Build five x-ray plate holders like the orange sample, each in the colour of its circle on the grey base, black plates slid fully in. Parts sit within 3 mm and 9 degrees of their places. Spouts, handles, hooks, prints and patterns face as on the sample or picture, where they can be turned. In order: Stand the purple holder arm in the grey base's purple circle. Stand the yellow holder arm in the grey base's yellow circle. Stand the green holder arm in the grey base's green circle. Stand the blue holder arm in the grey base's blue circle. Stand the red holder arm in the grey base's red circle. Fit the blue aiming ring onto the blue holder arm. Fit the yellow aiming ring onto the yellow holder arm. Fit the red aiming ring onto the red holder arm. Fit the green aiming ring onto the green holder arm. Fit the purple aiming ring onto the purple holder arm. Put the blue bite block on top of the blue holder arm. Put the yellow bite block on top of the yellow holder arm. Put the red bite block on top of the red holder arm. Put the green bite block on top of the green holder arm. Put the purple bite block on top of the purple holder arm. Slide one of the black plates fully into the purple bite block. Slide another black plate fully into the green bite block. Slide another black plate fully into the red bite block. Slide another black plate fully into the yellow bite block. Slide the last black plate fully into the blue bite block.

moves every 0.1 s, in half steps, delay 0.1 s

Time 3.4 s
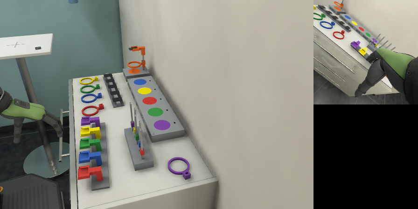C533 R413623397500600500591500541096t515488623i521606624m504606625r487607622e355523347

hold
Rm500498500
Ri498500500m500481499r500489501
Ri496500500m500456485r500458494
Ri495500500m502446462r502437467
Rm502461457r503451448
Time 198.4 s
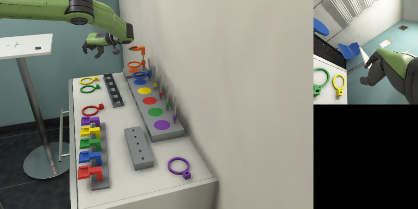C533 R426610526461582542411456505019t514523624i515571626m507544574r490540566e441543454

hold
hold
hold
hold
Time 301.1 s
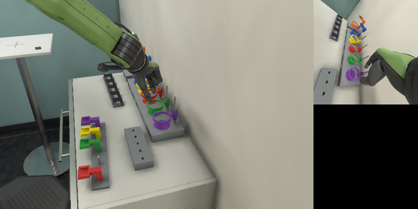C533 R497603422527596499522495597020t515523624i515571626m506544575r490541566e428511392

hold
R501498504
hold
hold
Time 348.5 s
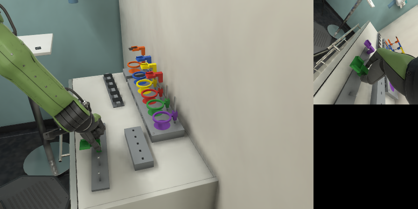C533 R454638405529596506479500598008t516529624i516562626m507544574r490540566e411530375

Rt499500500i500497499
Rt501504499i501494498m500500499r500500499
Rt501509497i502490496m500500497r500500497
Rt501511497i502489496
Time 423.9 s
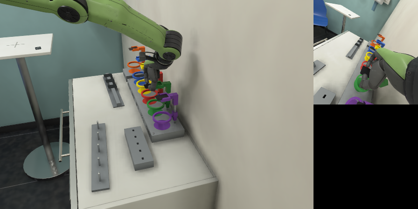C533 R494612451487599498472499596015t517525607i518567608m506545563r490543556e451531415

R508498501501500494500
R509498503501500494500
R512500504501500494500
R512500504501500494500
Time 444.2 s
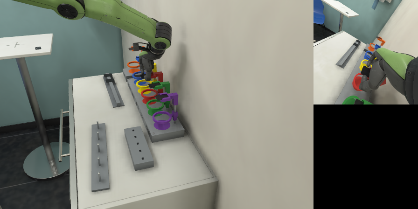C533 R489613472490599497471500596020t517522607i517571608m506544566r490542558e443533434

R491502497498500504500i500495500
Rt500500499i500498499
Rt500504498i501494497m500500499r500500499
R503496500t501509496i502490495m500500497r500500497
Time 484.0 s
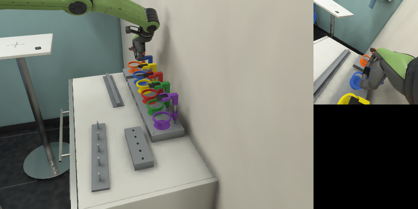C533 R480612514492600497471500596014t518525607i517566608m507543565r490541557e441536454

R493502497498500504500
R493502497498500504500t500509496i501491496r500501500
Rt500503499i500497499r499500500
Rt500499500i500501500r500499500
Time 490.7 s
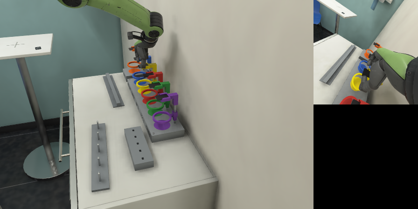C533 R484611493492600498471500596022t517521606i517573607m507543574r490540566e443528442

Ri500496500m500500501r500500501
R498502501t501502500i501495500
R498500501t501502500i501495500
Rt500499500i500499500
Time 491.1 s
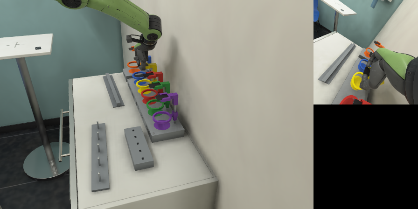C533 R484613493495600498472500596015t517525607i517567608m506543574r490540566e443528441

R504498499t500503499i500497498m500500499r500500499
R506496498500500497500m500500497r500500498
R509494499502500496500t500505498i501495498r500500497
R507494500502500496500t500505498i501494498m500500497r500500497
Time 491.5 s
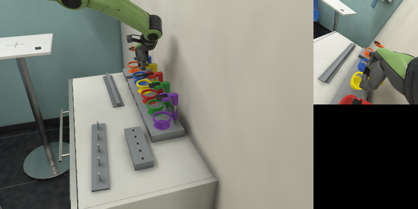C533 R485613493496600499472500596015t517525607i517566608m506543573r490540565e443528441

R506496501i501493498m500500497r500500497
R506496501500500497500m500500497r500501498
R503498500500500500500
R497500500500500503500
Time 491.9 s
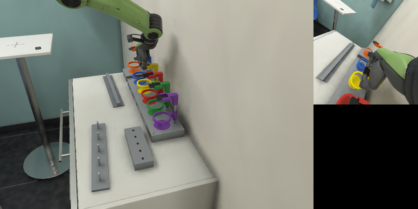C533 R486612493498600500472500596014t518525607i517566608m506543569r490541561e443528441

R496502498
R496502498500500503500t500504498i501495498m500501499r500500499
R496502498498500501500t500501499i500498499m500500499
R497500500t500499500i500501500m500500501r500500501
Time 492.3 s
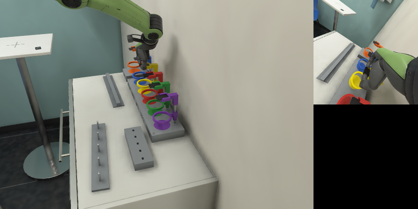C533 R485612493496600499472499596014t518525607i517566608m506544568r490541561e443528441

Rt500497500i500502500m500499501r500500501
Rt500496500i500504500
Rt499496500i499506500m500500502r500500501
Rt499498500m500500503r500499503
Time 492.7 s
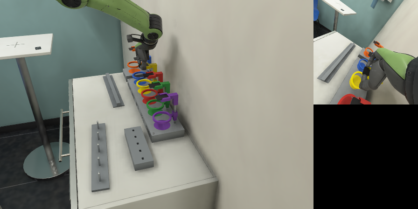C533 R485612493496600499472500596018t517523607i517569608m506543569r490541561e443528441

Rm500500504r500499504
Ri500500499m500500503
Rt500501499m500501502
Rr500500501
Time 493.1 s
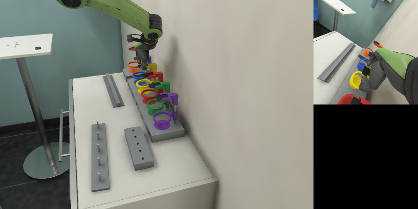C533 R485612493496600499472500596022t517521607i517573608m506543573r490540565e443528441

Rm500500501
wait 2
R494494499498496504500
R491486497497494507500
R489472498495492511500
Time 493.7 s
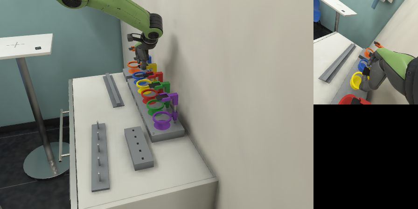C533 R484611493493600498469500595021t517522606i517572607m506543574r490540566e443528442

R487460499496492512500t500498500i500502500
R491456497496494512500
R493460497498496511500
R496476498500498507500
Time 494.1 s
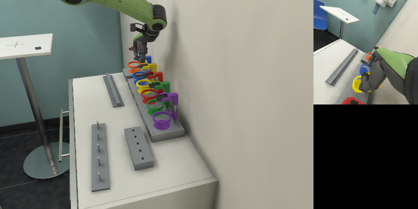C533 R482603492486599495465500594023t517520606i517574607m506543574r490540566e443526444

hold
hold
R499500498
B500500499
B500500491
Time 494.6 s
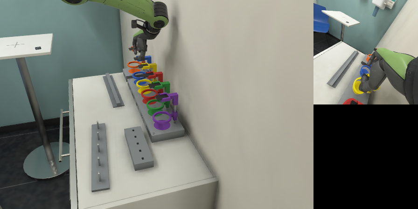C533 R482601492483598495465499593024t517520606i517574607m506543574r490540566e443526445

B500500475
R500500497 B500500457
R503500493 B500500444
B500500437
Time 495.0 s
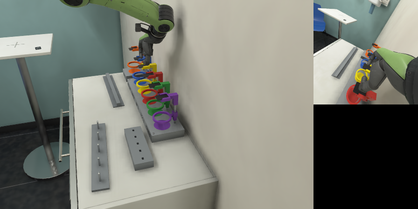C533 R492601474483598497475499597024t517520606i517574607m506543574r490540566e448526431

B500500435
B500500439
R498498501 B500500449
B500500462
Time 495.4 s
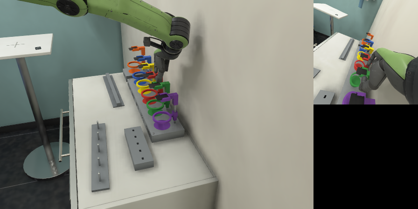C533 R502601445483598500492499600024t517520606i517574607m506543574r490540566e451526413

B500500479
R498500504
R497500507
hold
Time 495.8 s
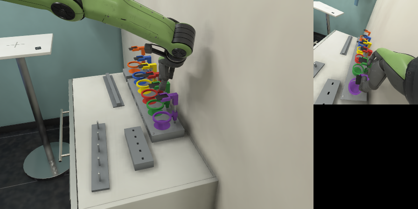C533 R505601435483598501497499600024t517520606i517574607m506543574r490540566e452526403

hold
hold
hold
R497500495500492497500
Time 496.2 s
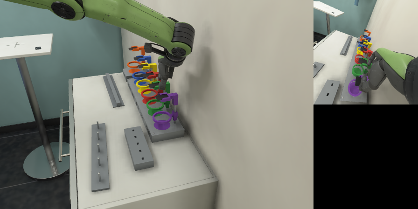C533 R504601436483598501497499600024t517520606i517574607m506543574r490540566e452526404

R493500490501482494500
R491500484501476492500
R491500480502472489500
R492502481500472490500
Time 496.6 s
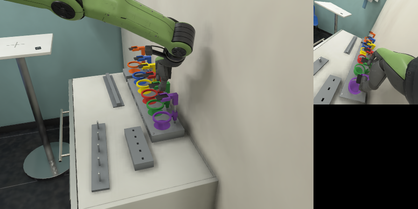C533 R503601433488599499483498599024t517520606i517574607m506543574r490540566e452526403

R493500486501478492500
R495500493
hold
hold
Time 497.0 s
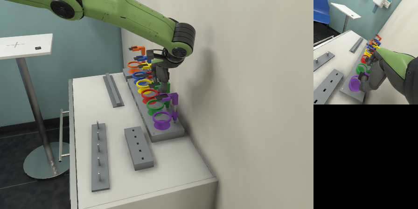C533 R503602431492600499471499596024t517520606i517574607m506543574r490540566e452526403

hold
R497504500
R498516501e500516500
R500530500e501532502
R500536500e501540502
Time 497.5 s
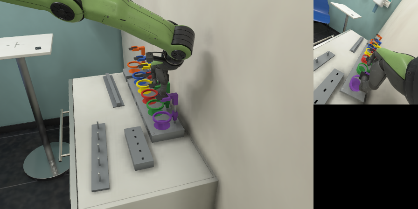C533 R502605431492600499471499596024t517520606i517574607m506543574r490540566e452529403

R500528500500498500500e501532502
R500514500e501516502
hold
hold
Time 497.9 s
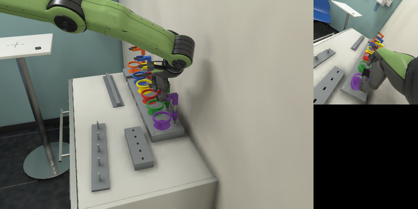C533 R503609431492600499470499595024t517520606i517574607m506543574r490540566e452533403

hold
hold
R500500500
hold
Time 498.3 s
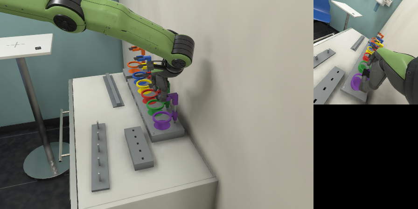C533 R502609431492600499470499595024t517520606i517574607m506543574r490540566e452533403

hold
R498504501499500498500t500501500i500499500
R500512503498500497500t500504500i501496499m500500498r500500498
R500516503499500496500i500495500m500501500r500500501
R500516500499500496500t500504500i500496500m500500501r500500501
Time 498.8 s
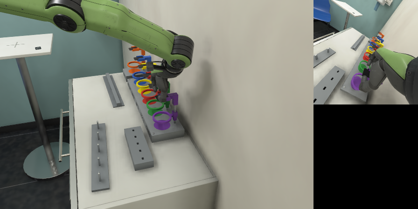C533 R502611431493600498470500595022t517521606i517573607m506543574r490540565e452533403

R500510500500500497500t500503500i500496501m500500501r500500501
Ri500496500
Rt501502500i501495500
R500500500t500499500i500499500
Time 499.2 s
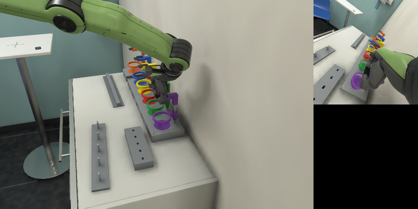C533 R503613431495600498470500595015t517525606i517568608m506543574r490540566e452533402

R503498500500502500500t500503498i501496498m500500498r500500498
R505498504500506500500t500508497i501492496m500500497r500500497
R506496505t500507498i501493497m500500497r500500497
R506494505500502497500t501509497i502490496m500500497r500500497
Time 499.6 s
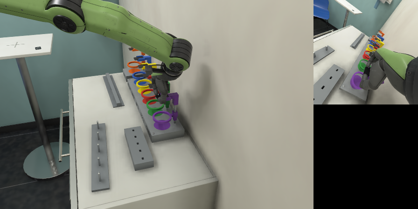C533 R503613431495600499472500596015t517525606i517567608m506544572r490540564e452533403

R508496504500502497500t501510497m500500497r500500497
Rt501510496i502489496m500500497r500500497
R500498500t500511495i501489495m500500497r500500497
R494500499500500503500
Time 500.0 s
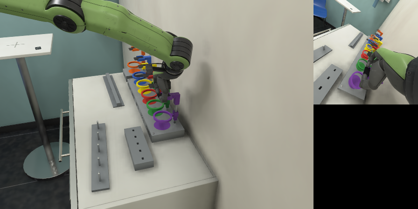C533 R504612432497600499474500596015t518525607i518566608m506544569r490540561e452533403

Rt500512495i502488495m500500497r500501497
R494502499500500503500t500509496i502491496r500501499
Rt500503499i500497499m500500501r500500501
Rt500499500i499501500
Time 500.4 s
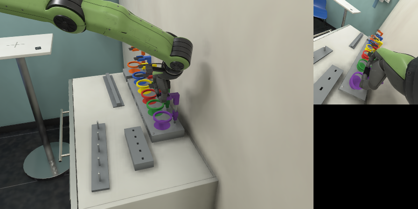C533 R503612432495600498473500596015t518525607i518567608m506544565r490541558e452533403

Rt500497500i500502500
Rt500496500i500504500
Ri499505500m500500501r500500501
Rt499498500m500500504r500499504
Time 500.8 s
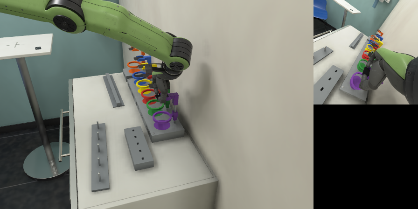C533 R503612432495600498473500596018t517523607i517569608m506544567r490541559e452533403

Rm500500505r500499505
Rm500500505r500500505
Ri500500499
Rm500500502
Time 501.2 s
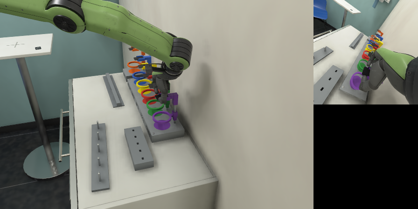C533 R503612432495600498473500596022t517521607i516572608m506543572r490540564e452533403

Rr500500501
hold
Rt500501499
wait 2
R493492497498496504500
R485482496497494509500
R473472492498490518500
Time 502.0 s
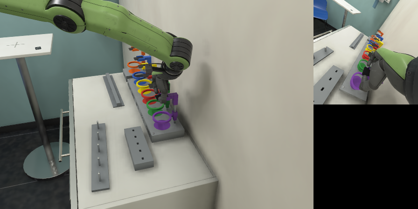C533 R503612432494600498472500596021t517522606i517572607m506543574r490540566e452533403

R458464488498488526500t500497500i500503500
R450460484500486532500
R446460482502486535500
R443462481502488535500
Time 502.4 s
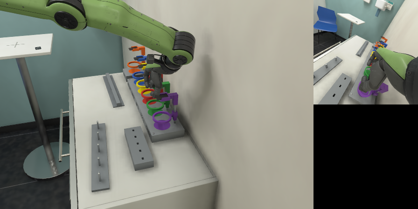C533 R494604429477597496464496593024t517519606i517575607m506543574r490540566e452532404

R446464482504488534500
R455468485505490528500
R466476490506492523500
R479488495
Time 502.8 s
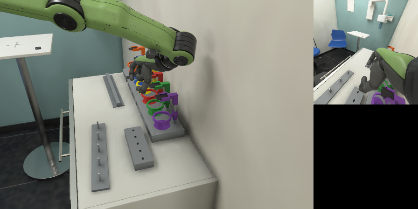C533 R483597425455589495459484590026t517519606i517575607m506543574r490540566e452533403

R492496499501498504500
hold
hold
hold
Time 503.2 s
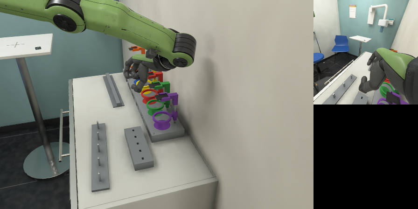C533 R480595424450586496458480588026t517519606i517575607m506543574r490540566e452533403

hold
hold
hold
hold
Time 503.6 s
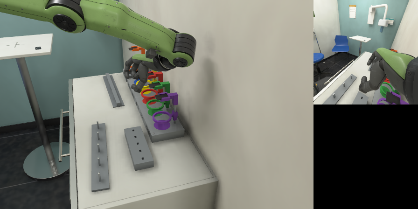C533 R480595424450586496458480588026t517519606i517575607m506543574r490540566e452533403

hold
hold
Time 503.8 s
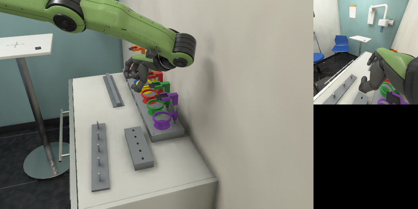C533 R480595425450586496458480588026t517519606i517575607m506543574r490540566e452533403

hold
hold
hold
hold
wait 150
done
